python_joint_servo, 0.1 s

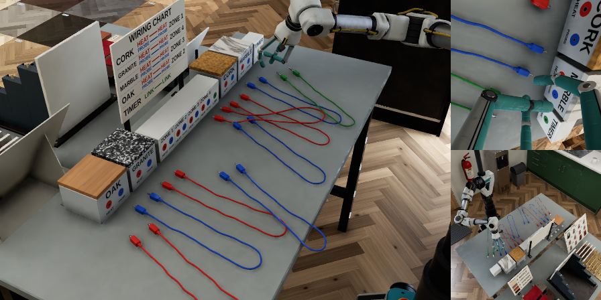R joints 60 57 -54 103 50 -90 65, 684 -439 78, 40 -22 -89, 78 -44 45, 39, tips 0 37 173, 17 10 199, -17 10 199. Torso joints 331. Base. Camera 284 1056 936, 27 -73 -62, -94 -35 0
arm.servo_j([1.052, 0.998, -0.934, 1.790, 0.868, -1.577, 1.134])
arm.gripper.move(0.039)
arm.move_thumb(0.000, 0.037, 0.173)
arm.move_index(0.017, 0.010, 0.199)
arm.move_middle(-0.017, 0.010, 0.199)
torso.move(0.331)
base.move(0.000, 0.000, 0.000)

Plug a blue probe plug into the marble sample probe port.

arm.servo_j([0.986, 0.994, -0.951, 1.770, 0.824, -1.500, 1.140])
arm.gripper.move(0.038)
arm.move_thumb(0.000, 0.037, 0.172)
